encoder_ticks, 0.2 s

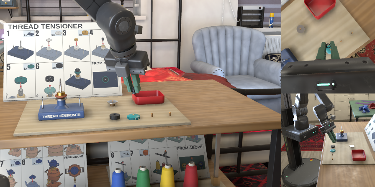R joints 16 37 89 22 26 144, 602 -180 98, 50 3 -87, 5 -100 -1, 12. Torso joints 416. Camera -282 -607 328, 88 40 -24, 42 -91 0
2231,2474,3066,2302,2347,3682,12,416

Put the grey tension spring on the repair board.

2258,2522,3035,2293,2321,3701,0,416
